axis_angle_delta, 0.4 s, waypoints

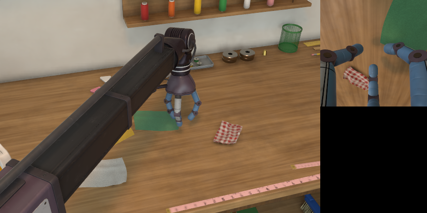R 902 27 852, -13 -13 -98, 95 27 -16, 41, tips 0 -29 146, 25 14 147, -25 14 147. Camera 84 -362 1580, 69 39 -60, 49 -87 0

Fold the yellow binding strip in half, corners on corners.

position: -1.6 3.1 -0.1; rotation: -0.08 -0.16 -0.98 33.1; gripper: 4.2; index: 0.0 0.0 0.0; middle: 0.0 0.0 0.0
